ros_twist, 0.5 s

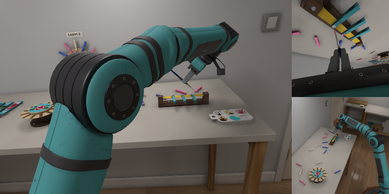R 915 -146 109, 12 62 -78, -98 18 -1, 6. Camera 130 -291 386, 84 36 -40, 36 -93 -9

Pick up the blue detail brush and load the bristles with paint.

twist: {linear: {x: 0.003, y: 0.006, z: -0.015}, angular: {x: -0.01, y: 0.01, z: 0.00}}
gripper: {position: 0.000}
